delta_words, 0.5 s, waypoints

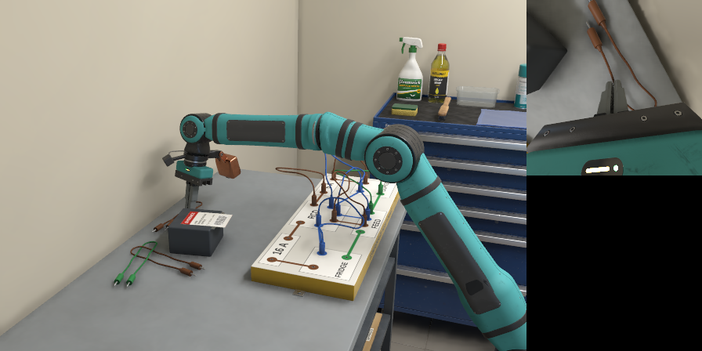R -216 667 1524, -14 98 -15, -72 0 70, 2. Base. Camera 703, 0 35 94, 100 1 0

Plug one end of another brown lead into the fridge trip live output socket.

R right 4 down 19 away 19 cw 3 close 2 B500500500
